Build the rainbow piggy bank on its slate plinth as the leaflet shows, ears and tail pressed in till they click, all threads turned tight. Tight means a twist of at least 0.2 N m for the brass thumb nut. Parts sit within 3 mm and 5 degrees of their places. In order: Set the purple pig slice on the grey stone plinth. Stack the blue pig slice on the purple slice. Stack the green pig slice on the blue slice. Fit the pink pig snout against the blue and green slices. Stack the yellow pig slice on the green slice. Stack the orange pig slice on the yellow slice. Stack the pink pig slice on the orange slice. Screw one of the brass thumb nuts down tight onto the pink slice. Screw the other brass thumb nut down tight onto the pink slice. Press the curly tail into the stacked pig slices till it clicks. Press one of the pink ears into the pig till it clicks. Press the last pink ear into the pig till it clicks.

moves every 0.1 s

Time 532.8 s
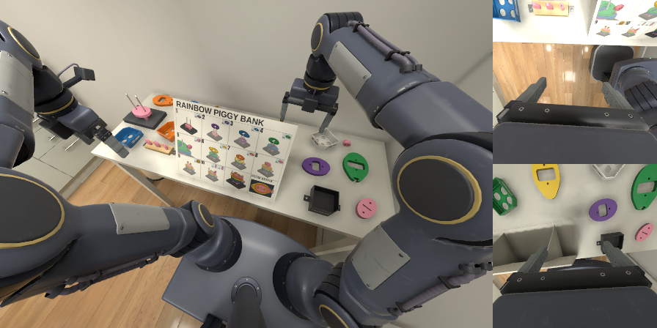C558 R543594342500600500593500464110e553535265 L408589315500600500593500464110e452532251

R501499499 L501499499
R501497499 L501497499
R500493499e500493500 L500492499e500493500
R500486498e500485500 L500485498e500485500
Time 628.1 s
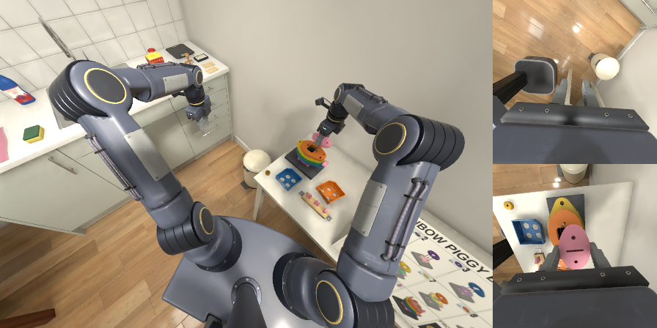C558 R583645370500600500576500565056e576560296 L453637383500600500536500593029e431548313

R469502511
R475502508
R488501503
hold
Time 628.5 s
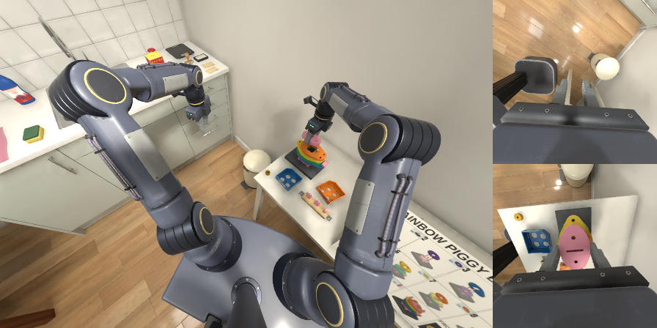C558 R574646374500600500576500565056e571562299 L453637383500600500536500593029e431548313

R501499499
hold
R501499497
R508500489
R515500481
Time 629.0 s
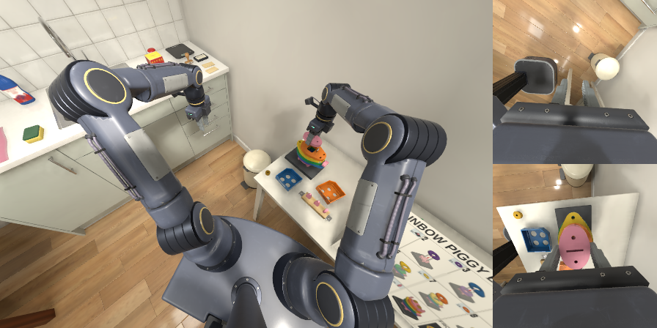C558 R576646371500600500576500565056e572561298 L453637383500600500536500593029e431548313

R513502484
R505505493
R500507499
R500507499
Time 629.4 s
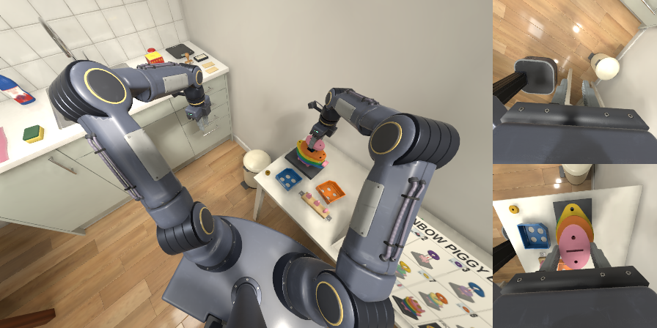C558 R578649369500600500576500565056e574560296 L453637383500600500536500593029e431548313

R501506498
R501507498
R500511499
R500515499
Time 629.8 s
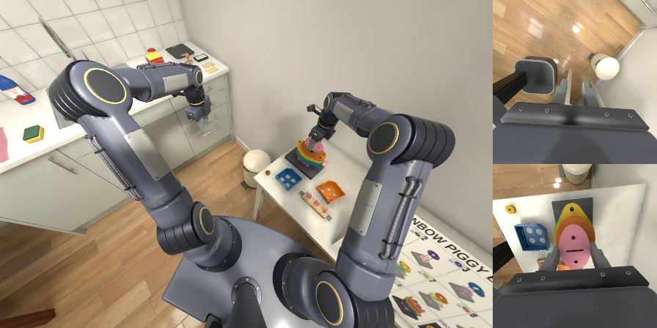C558 R578653369500600500576500565056e574561297 L453637383500600500536500593029e431548313

R500514499
R500512499
R500506499
hold
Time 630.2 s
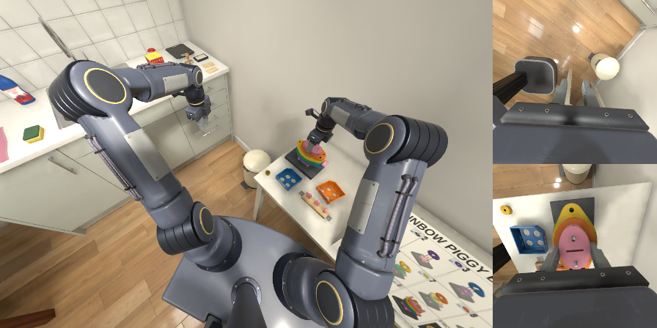C558 R578657369500600500576500565056e574563299 L453637383500600500536500593029e431548313

hold
R501500499500500500510
R501500499500500500509
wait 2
R500499498
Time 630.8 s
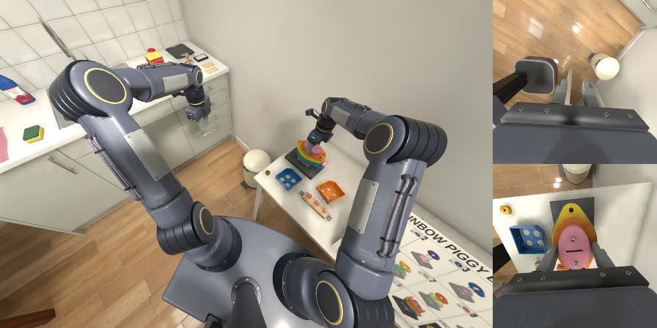C558 R578657369500600500576500565065e574563299 L453637383500600500536500593029e431548313

hold
hold
hold
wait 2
R497479498500498500500
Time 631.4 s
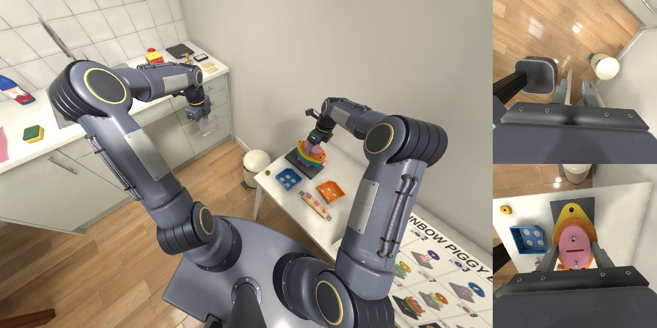C558 R578657369500600500576500565065e574563299 L453637383500600500536500593029e431548313

R490461495500495500470
R471462490501489500500
R455483483500483500500
R446505482500480500500
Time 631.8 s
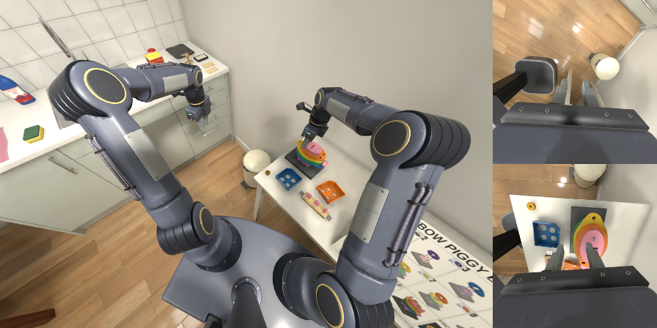C558 R565645364500600500562500578036e571555293 L453637383500600500536500593029e431548314

R446521482500479500500
R445532481500479500500
R448534482500480500500
R449537482500481500500
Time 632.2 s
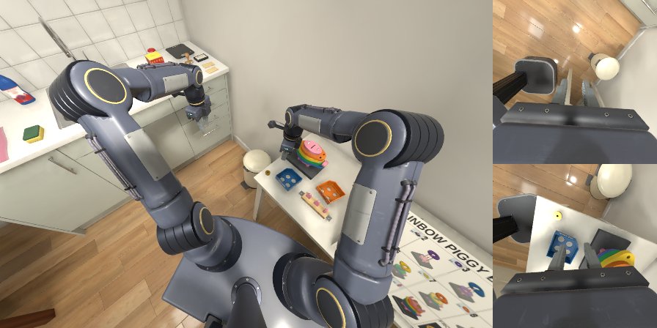C558 R542659357500600500536500593035e563555294 L453637383500600500536500593029e431548314

R454537484500483500500
R464536487500486501500e478515513
R475532490500490501500e483515512
R488519494
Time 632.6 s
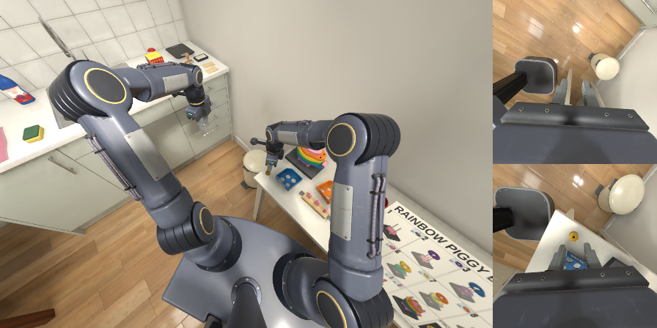C558 R528673352500600500519500598035e554561299 L453637383500600500536500593029e432548313

hold
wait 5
R501500499
hold
hold
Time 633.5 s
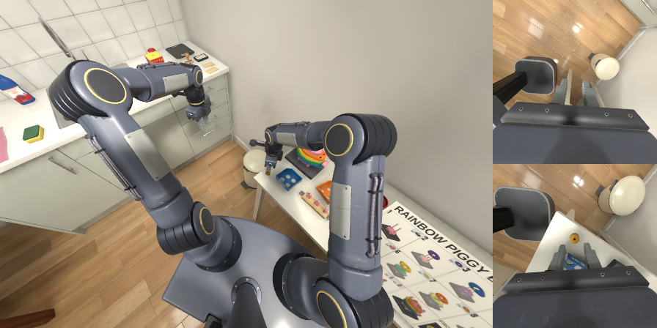C558 R528673352500600500519500598035e553562300 L453637383500600500536500593029e431548313

R501499499
hold
R501505499500499500500
R501516498
R502524498
R502524498
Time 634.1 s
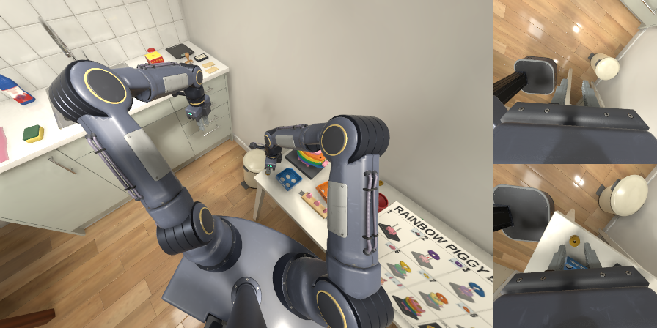C558 R528679352500600500518500598035e553565302 L453637383500600500536500593029e431548314

R501521498
R500520498
R500514499
R500507499
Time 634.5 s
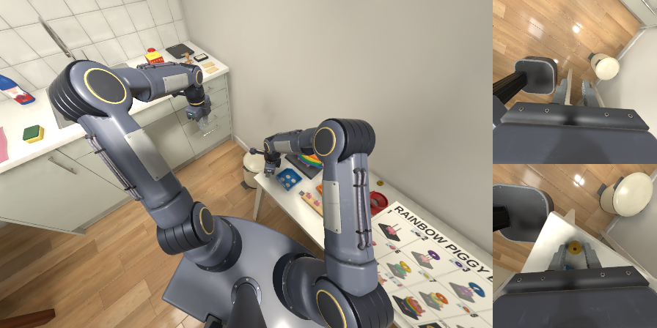C558 R528688352500600500518500598035e551570306 L453637383500600500536500593029e431548313

hold
R501499499
hold
R500499499500500500465
hold
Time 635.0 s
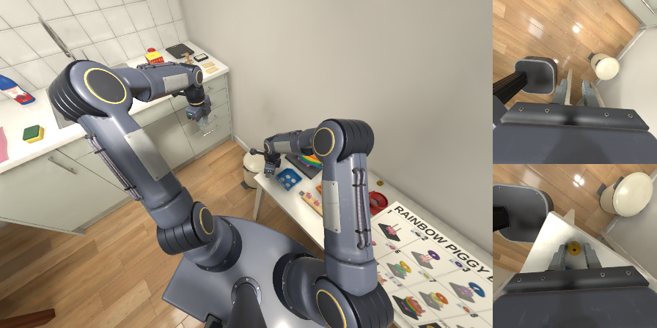C558 R528688352500600500518500598035e551570306 L453637383500600500536500593029e431548313

hold
hold
hold
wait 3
R501481499
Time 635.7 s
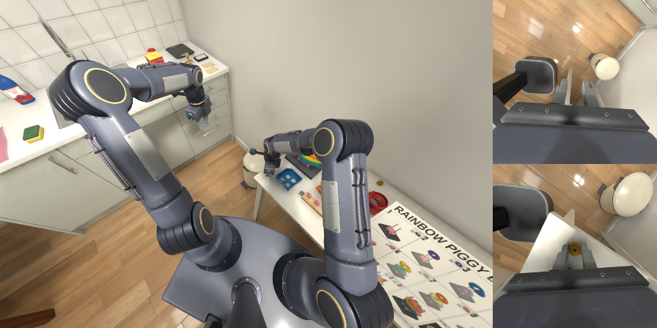C558 R528688352500600500518500598024e551570306 L453637383500600500536500593029e431548313

R501462499
R503446499501498500500
R507441499500496500500
R516442502500492500500
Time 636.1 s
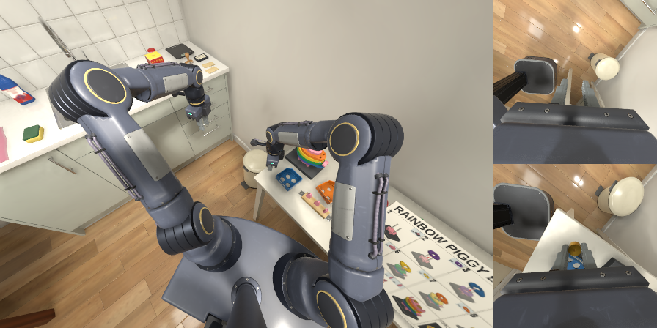C558 R530669352500600500515500599024e556559298 L453637383500600500536500593029e431548314

R527447504499487500500
R541458506500480500500
R551467508500475500500
R557481509500472500500
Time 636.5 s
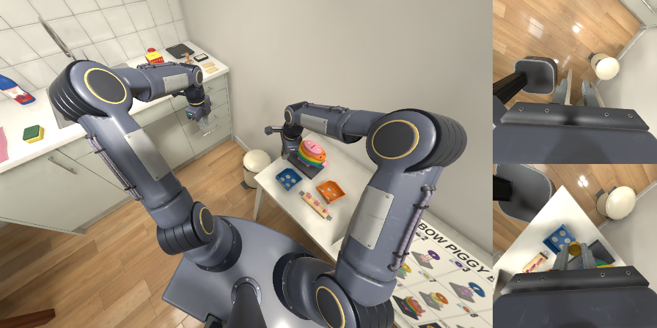C558 R545650355500600500488500599024e569553291 L453637383500600500536500593029e431548314

R560490510500471500500
R560496509500470500500
R559497509500470499500
R551497507500474499500e522510500
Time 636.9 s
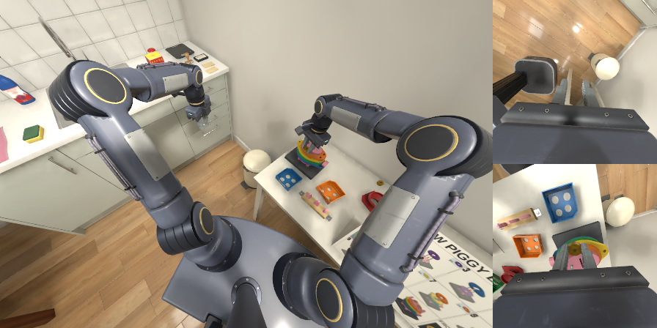C558 R567648359500600500453500588024e583556289 L453637383500600500536500593029e431548313

R537498505501481500500
R520499502501489500500
R508499500
hold
